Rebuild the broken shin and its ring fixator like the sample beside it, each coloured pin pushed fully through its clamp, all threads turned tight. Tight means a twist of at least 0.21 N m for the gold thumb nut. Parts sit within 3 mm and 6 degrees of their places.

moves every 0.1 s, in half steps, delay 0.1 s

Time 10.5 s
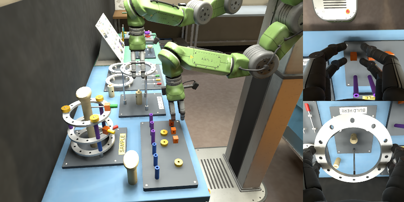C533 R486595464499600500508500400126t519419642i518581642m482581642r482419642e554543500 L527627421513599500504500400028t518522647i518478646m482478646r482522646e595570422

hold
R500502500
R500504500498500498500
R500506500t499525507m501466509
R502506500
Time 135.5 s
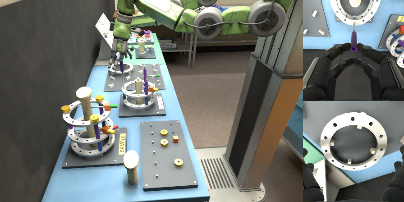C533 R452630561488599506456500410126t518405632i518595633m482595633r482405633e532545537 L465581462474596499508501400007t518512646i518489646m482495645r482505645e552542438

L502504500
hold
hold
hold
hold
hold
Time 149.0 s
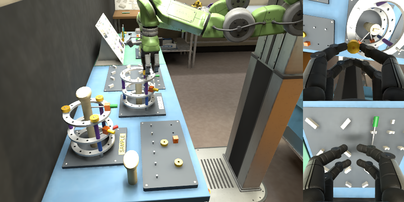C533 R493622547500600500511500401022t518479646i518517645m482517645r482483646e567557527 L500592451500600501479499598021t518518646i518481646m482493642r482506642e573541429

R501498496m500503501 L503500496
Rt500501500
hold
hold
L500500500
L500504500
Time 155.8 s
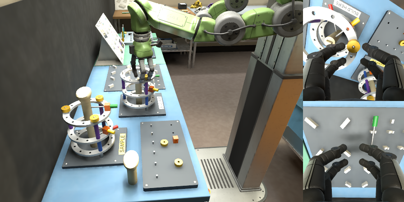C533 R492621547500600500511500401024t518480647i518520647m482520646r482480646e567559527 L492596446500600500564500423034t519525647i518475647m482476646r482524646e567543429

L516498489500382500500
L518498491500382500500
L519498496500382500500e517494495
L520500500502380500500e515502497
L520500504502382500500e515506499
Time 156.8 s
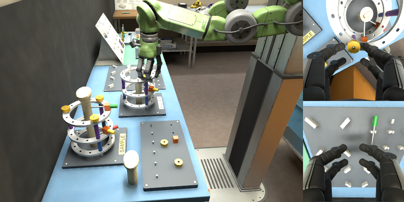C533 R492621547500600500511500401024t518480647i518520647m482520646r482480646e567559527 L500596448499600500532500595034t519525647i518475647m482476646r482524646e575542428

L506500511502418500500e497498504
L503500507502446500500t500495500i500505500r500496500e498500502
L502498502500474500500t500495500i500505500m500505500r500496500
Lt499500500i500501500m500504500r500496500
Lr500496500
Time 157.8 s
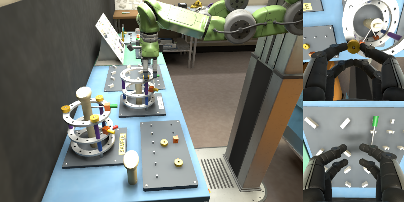C533 R492621547500600500511500401024t518480647i518520647m482520646r482480646e567559527 L500597449500600500515500599020t519518646i518482646m482496641r482505641e574542429

L495498483500610502500t499474488i500535482m500520489r500480489
L491498484500616502500t500476489i500533483m500519490r500482490
Re498498500 L489498486500618500500t500477490i500532484m500517491r500483491e484524499
L486498489500620500500t500478491i500530486m500516492r500484492
L483498493500620500500t500479491i500529486m500515492r500485493
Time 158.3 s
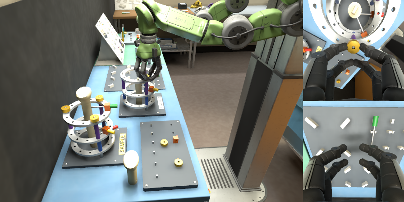C533 R492622547500600500511500401024t518480647i518520647m482520646r482480646e567559527 L497597445500600500592500539020t519518646i518482646m482495642r482506642e572547428

L484498497500620500500t500480491i500528487m500514492r500486493
L484498501500618502500t500481492i500526489m500512494r500488494
L485498505500618502500t499482492i500525489m500511494r500489494
L488498510500618502500t499483493i500524490m500510495r500490495
L489498512500620500500
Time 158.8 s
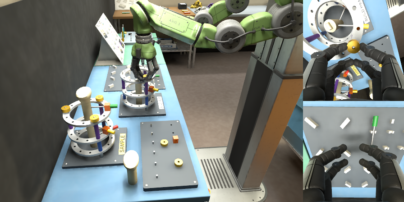C533 R492621547500600500511500401024t518480647i518520647m482520646r482480646e567559527 L493597446499600500579500438020t519518646i518481646m482495642r482506642e567551429

L491500515500618500500i500523490m500509495
L495500515500618500500
L499498518500620500500t500484494m500509496r500491496
L503498517500620502500
L507498518500618502500
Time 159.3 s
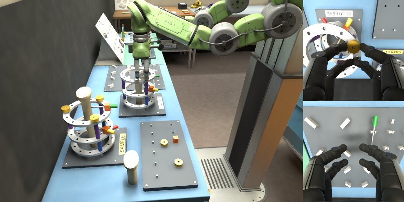C533 R492621547500600500511500401024t518480647i518520647m482520646r482480646e567559527 L491597450500600500484500401021t519518647i518481646m482495642r482506642e564554431

L511500516500618500500i500523491
L514500513500618500500
L517500509500618500500t500484494i500521492m500508496r500492497
L519500508500618500500e508508502
L520500504500620500500t500485494i500520492m500507497r500493497e513500498
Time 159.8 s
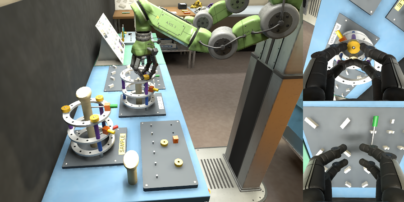C533 R492622547500600500511500401024t518480647i518520647m482520646r482480646e567558527 L494597454500600500406500465021t519518647i518482646m482495642r482506643e565557432

Re498508502 L520500500500620500500m500506497r500494497e515496497
L521500496500618500500t500486494i500519492e517498495
L520500492500618500500t500486495i500519493e517502495
Re498496500 L516500489500618500500e511512494
L515500487500606500500t500493498i500510497m500503499r500497499
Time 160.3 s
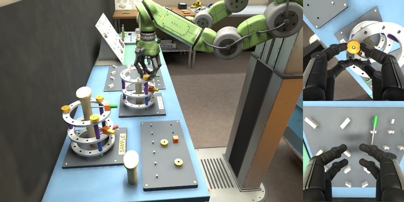C533 R492622547500600500511500401024t518480647i518520647m482520646r482480646e567559527 L498597453500600500424500565021t519518647i518482646m482495643r482506643e569557431

L511500488500584500500t499500500i500501500m500501500r500499500
L505500493500542500500t500501500i500499500m500499500r500501500
L500500500500490500500t500501500i500498500m500498500r500502500
L497498506500442500500t500502500i500498500m500498500r500502500
L492496509500406500500t500503500i500498500m500497500r500503500
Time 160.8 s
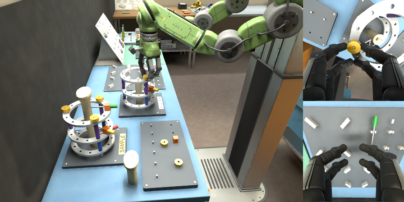C533 R492621547500600500511500401024t518480647i518520647m482520646r482480646e567559527 L499597452500600500437500578026t519521647i518479647m482492643r482509643e570558431

L488494510500388500500t500506499i500495500m500488502r500511502
L486494508500382500500t500504499m500487502r500513502
L485496503500380500500t500501500i500498500m500488503r500512503
L484498499502380500500m500492502
L485498495502382502500r500504501e490484500
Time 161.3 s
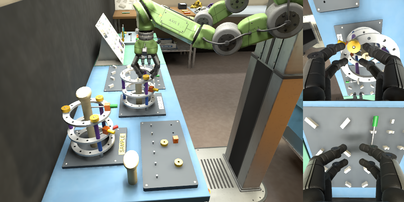C533 R492621547500600500511500401024t518480647i518520647m482520646r482480646e567559527 L495596454500600500401500486034t519525647i518475647m482478646r482522646e567552432

L485498491500382500500e490488500
Re498504502 L488498489500382500500m500498500
L491498486500382500500
L493498482500382500500
L496498481500382500500
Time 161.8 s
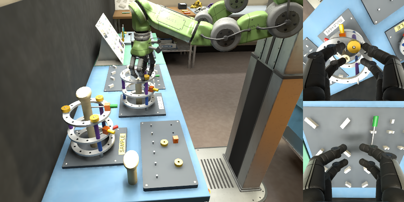C533 R492621547500600500511500401024t518480647i518520647m482520646r482480646e567559527 L491596451500600500464500407033t519525647i518475647m482476646r482524646e565548431

L501500482502382500500
L506498481502380500500
L508498481500380500500
L511498484500382500500
L515500487500382500500
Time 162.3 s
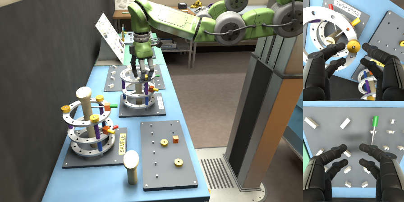C533 R492621547500600500511500401024t518480647i518520647m482520646r482480646e567559527 L492596447500600500564501423033t519525647i518475647m482475646r482524646e567543429

L517500487500382500500e515490495
L518498491500382500500e515492495
Re498496500 L519498496500382500500e515492497
L520498500500382500500e515498497
L520502502502382500500e513508498
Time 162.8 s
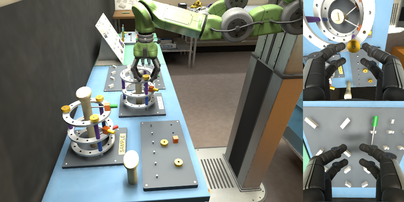C533 R492622547500600500511500401024t518480647i518520647m482520646r482480646e567559527 L497596445500600500598500518033t519525647i518475647m482475646r482524646e572541428

L517500507502382500500e510510500
L517500509500382500500e508506502
L514502513500380498500e506504503
L511502514500380500500e504498503
L508502514500394500500t500494499i500506499m500505500r500496500e501500504
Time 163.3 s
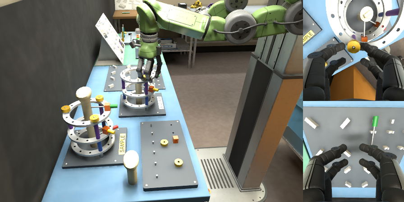C533 R492621547500600500511500401024t518480647i518520647m482520646r482480646e567559527 L500597448500600500532500595033t519525647i518475647m482475646r482524646e574542428

L504500511500416500500m500509500e499500504
L503500507502446500500t500494500i500505500m500504501
L502498502502476500500t499500500i500499500m500505500r500496500
L502500498500494500500m500503500r500496500
L502500498
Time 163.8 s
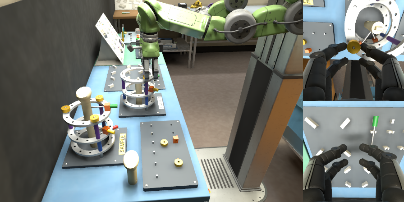C533 R492621547500600500511500401024t518480647i518520647m482520646r482480646e567559527 L500597450500600500491500600027t518521647i518478647m482483647r482519646e574542429

Lt500493498i500509498m500508497r500493498
L503498496500512500500t500481493i500525490m500523489r500478490
L503498494500536500500t500471486i500539479m500536478r500466480
L502498490500566500500t500472485r500471482
L499498484500594500500t500473487i500537480m500523486r500477486
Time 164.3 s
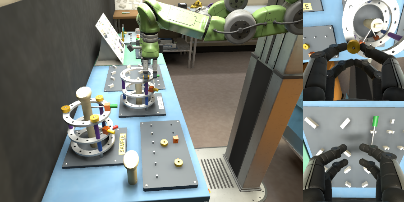C533 R492622547500600500511500401024t518480647i518520647m482520646r482480646e567559527 L500597449500600500515500599020t518517646i518481646m482496641r482506641e574543429

L495498483500612500500t500475488i500536481m500522487r500477487
Re498498500 L491498484500618502500t500474487i500537479m500523486r500476486e488524498
Re498496500 L489498486500618502500t500475488i500536481m500522487r500477487e486526499
L486496489500618500500i500535482m500521488r500479488
L485496493500618500500t501476489i500534483m500520488r500480489
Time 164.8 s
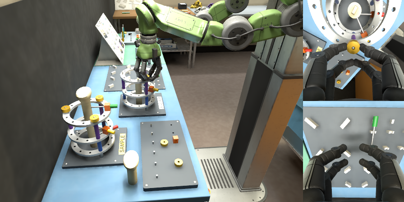C533 R492621547500600500511500401024t518480647i518520647m482520646r482480646e567559527 L497597445500600500592500539020t518517646i518481646m482496642r482506642e572548428

L484498497500620500500t501477490i500533484m500519489
L484498501500620500500t500478490i500532484r500481490
L485498505500618500500i500531485m500518490r500482490
L486498509500618502500t500478491m500517491r500483491
L489498512500618502500t500479491i500530486m500516491
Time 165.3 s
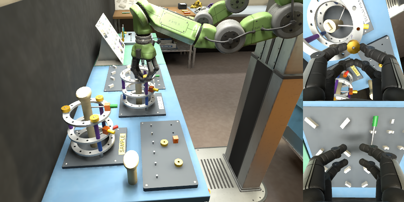C533 R492621547500600500511500401024t518480647i518520647m482520646r482480646e567559527 L493597446500600500579500438020t518518646i518481646m482496642r482507642e567551429

L491498515500620500500
L495498515500620500500t500480491i500528487m500515492r500484492
L499498518500618500500t500480492i500528488r500485493
L503498517500618500500t500481492i500527488m500514493r500486493
L507498518500618500500
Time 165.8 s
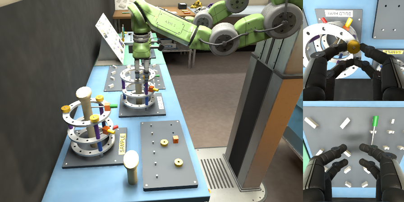C533 R492621547500600500511500401024t518480647i518520647m482520646r482480646e567559527 L491597450500600500485500401021t518518646i518481646m482496642r482507642e564554431

L511498516500620500500t500481492i500526489m500513493r500487493
L514498513500618500500t500482493i500525490m500512494r500488494
L516498511500618500500i500524490
L519498508500618500500t500483493m500511494
L522498504500620500500i500523490m500510495r500489495e513506498
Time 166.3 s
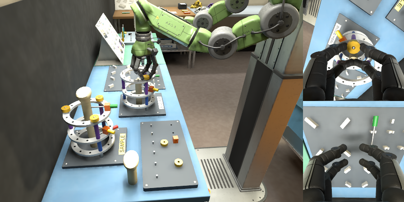C533 R492621547500600500511500401024t518480647i518520647m482520646r482480646e567559527 L494597454500600500406500465021t518518647i518481646m482496642r482507643e565557432

Re498506502 L520500500500620500500t500484493r500490495e517494497
L521500496500618500500i500522491e517494495
L520498492500618500500e513502494
L518498489500618500500
L514500489500606500500t500492497i500511496m500505498r500495498
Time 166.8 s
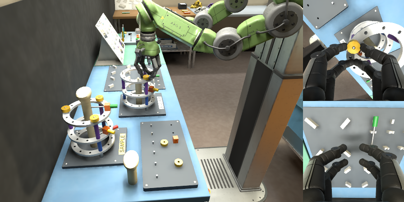C533 R492622547500600500511500401024t518480647i518520647m482520646r482480646e567560527 L498597453500600500424500565021t518518646i518481646m482496642r482507643e569558431

L511498488500584500500t500500501i500501500m500501500r500499500
Lt500501500i500499500m500499500r500501500
L502500500500490500500t500501500i500499500m500498500r500501500
L497500507500442500500t500501499i500498500m500498500r500502500
L492498511500406500500t500502500i500498500m500497500r500502500
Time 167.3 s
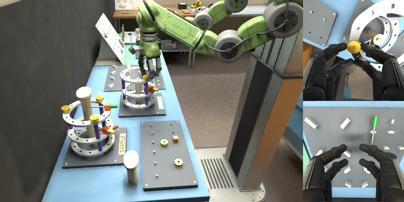C533 R492621547500600500511500401024t518480647i518520647m482520646r482480646e567560527 L499597452500600500437500578026t518521647i518479647m482493643r482509643e570559431

L488494508500386500500t500505500i500495500m500488502r500510502
L487494506500382500500t500503500i500497500m500486503r500512503
L485494503500382500500m500487503r500512503
L484496499500382500500m500491502
L485498495500380500500r500504501
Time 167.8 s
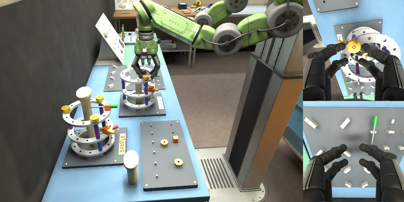C533 R492621547500600500511500401024t518480647i518520647m482520646r482480646e567560527 L495596454500600500401500486033t518524647i518476647m482479646r482522646e567552432

L485500491500382502500e492484500
L488498489502382502500r500502500e490490498
L491498486502382500500m500499500
L493498482500380500500r500501500
L496498481500382500500
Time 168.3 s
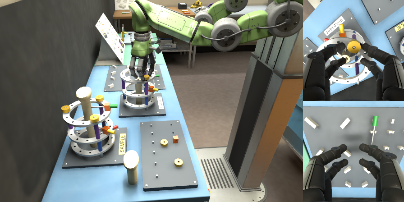C533 R492622547500600500511500401024t518480647i518520647m482520646r482480646e567559527 L491596451500600500464500407033t518524647i518476647m482476646r482524647e565548431

L500498482500382500500
L506500481500382500500
L508498481500382500500
L511500484502382500500
L515498487502382500500
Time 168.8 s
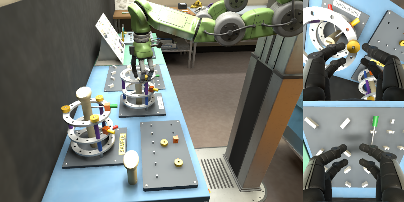C533 R492621547500600500511500401024t518480647i518520647m482520646r482480646e567559527 L492596447500600500564500423033t518524647i518476647m482476646r482525647e567543429

L517498487500382500500e515492495
L518498491500380500500
L519500496500380500500
L520500500500382500500e515492497
L520498504500382500500e513504498
